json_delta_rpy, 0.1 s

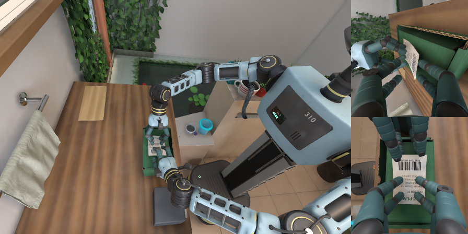R 555 -164 91, 9 43 -90, 98 -17 1, 23, tips 18 -20 132, 19 19 131, -19 17 130, -19 -19 131. L 566 -87 108, 6 -87 -49, 9 49 -87, 33, tips 18 25 131, 19 -24 131, -19 -24 131, -19 25 132. Base. Camera 707 202 743, -33 -56 -76, -94 30 18

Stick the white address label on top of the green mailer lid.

{"right": {"grip": 0.20}, "left": {"grip": 0.30}}
